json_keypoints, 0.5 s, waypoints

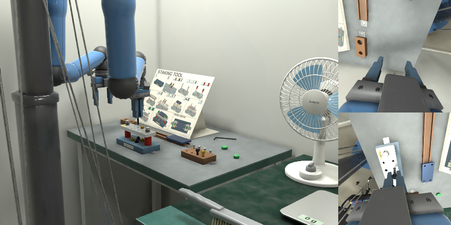R 319 37 134, 0 0 -100, 100 -1 0, 12. L 324 321 142, 0 0 -100, -100 0 0, 63. Base. Camera -602 -1268 511, 62 75 -23, 77 -64 0
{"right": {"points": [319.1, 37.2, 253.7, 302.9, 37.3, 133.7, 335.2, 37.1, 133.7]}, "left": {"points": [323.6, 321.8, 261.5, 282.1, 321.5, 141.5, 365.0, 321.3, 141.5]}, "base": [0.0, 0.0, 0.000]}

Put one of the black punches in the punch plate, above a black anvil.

{"right": {"points": [318.8, 36.5, 245.7, 308.9, 36.8, 125.7, 329.0, 36.8, 125.8]}, "left": {"points": [322.9, 321.4, 261.6, 282.1, 320.9, 141.4, 364.9, 321.4, 141.8]}, "base": [-0.3, 0.1, 0.000]}
